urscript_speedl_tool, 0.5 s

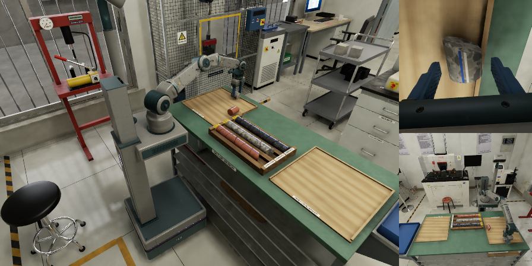R 275 831 1594, 0 100 0, 69 0 72, 68. Base. Camera 886, -1 60 80, 100 1 0

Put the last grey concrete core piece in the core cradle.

speedl(in_tool([0.000, 0.000, 0.018, 0.00, 0.00, 0.00]), a=5)
rq_move(97)
set_base([0.000, 0.000, 0.000])
